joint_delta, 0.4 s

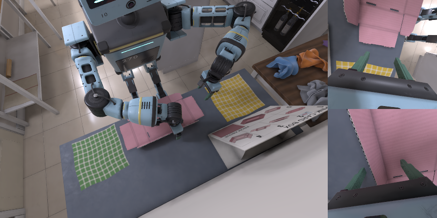R joints 118 4 -99 70 92 -81 156, 552 20 39, 0 0 -100, -100 -1 0, 98. L joints 133 59 -106 115 104 -76 -38, 448 248 108, -6 -19 -98, -100 3 6, 70. Torso joints 377. Base. Camera 798 -92 819, -44 13 -89, 39 92 -6

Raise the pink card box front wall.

R514500512497509483495502 L500500500500500500500500 B500500500
